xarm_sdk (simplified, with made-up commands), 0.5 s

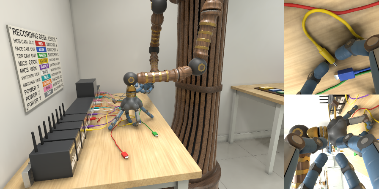R 389 -74 189, 85 50 -16, -46 56 -69, 29, tips 0 -24 179, 25 0 179, 0 25 179, -25 0 179. L 526 49 0, 0 0 -100, -2 -100 0, 24, tips 0 22 163, 145 0 159, 0 -22 163, -146 0 157. Base. Camera 990 892 436, -52 -81 -25, -84 55 -3
right.set_servo_cartesian([389.2, -73.5, 189.0, -102.9, 45.1, -68.5])
right.set_gripper_position(128)
right.move_thumb(0.0, -24.5, 178.8)
right.move_index(24.8, -0.2, 178.9)
right.move_middle(0.2, 24.6, 179.3)
right.move_ring(-24.7, -0.3, 178.7)
left.set_servo_cartesian([526.2, 49.0, 0.2, 179.9, -0.1, -1.3])
left.set_gripper_position(104)
left.move_thumb(0.0, 21.9, 162.8)
left.move_index(144.7, 0.1, 158.8)
left.move_middle(-0.2, -21.5, 162.7)
left.move_ring(-146.5, 0.3, 157.2)
base.move(0.0, 0.0, 0.0)

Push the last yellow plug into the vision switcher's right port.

right.set_servo_cartesian([389.2, -73.6, 188.9, -102.9, 45.1, -68.4])
right.set_gripper_position(129)
right.move_thumb(0.0, -24.6, 178.9)
right.move_index(25.1, -0.2, 179.0)
right.move_middle(0.0, 25.2, 179.5)
right.move_ring(-24.6, -0.3, 178.7)
left.set_servo_cartesian([526.1, 49.0, -1.2, 179.8, -0.3, -1.3])
left.set_gripper_position(57)
left.move_thumb(0.0, 16.0, 162.6)
left.move_index(147.2, 0.1, 156.9)
left.move_middle(-0.2, -16.4, 162.6)
left.move_ring(-146.7, 0.3, 157.0)
